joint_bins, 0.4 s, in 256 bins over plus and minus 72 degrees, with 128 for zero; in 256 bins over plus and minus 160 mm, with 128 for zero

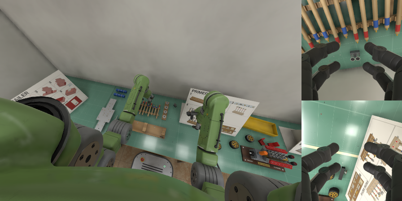R joints -1 -29 61 87 104 165 91, 402 -193 191, 0 -1 -100, 97 26 -1, 38, tips 18 -27 146, 18 27 146, -18 27 146, -18 -27 146. L joints -2 -7 47 59 38 -110 -67, 548 170 101, 17 -5 -98, 25 97 -1, 37, tips 18 26 146, 18 -27 147, -18 -27 147, -18 27 146. Torso joints 816. Base. Camera 98 17 848, 50 13 -85, 26 -97 0

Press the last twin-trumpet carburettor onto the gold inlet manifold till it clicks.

128 128 128 128 128 128 128 76 128 128 128 128 128 128 128 128 128 128 128 128 125 145 113 115 113 152 137 75 128 128 128 128 128 128 128 128 128 128 128 128 128 128 128 128
